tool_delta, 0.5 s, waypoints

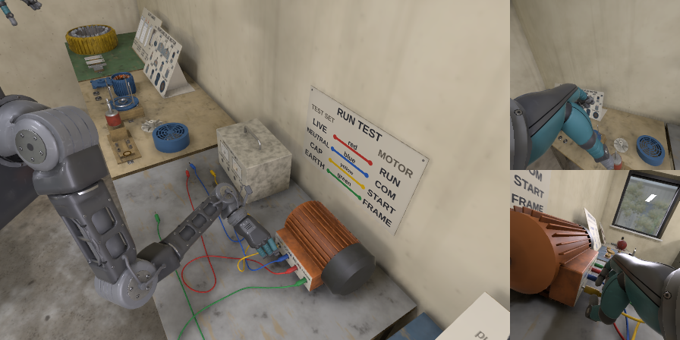R 54 802 563, 48 87 -12, 46 -36 -81, 10, tips 18 29 107, 18 65 108, 6 43 74, -10 40 66. L -751 279 1121, 51 86 7, -24 22 -95, 96, tips 15 12 123, 21 -106 124, 4 -106 125, -13 -107 122. Base. Camera 840, 0 65 76, 100 0 0

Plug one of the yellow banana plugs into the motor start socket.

R499499502500511501501t500500500i500500500m500500499r500500500 L500500500 B500500500
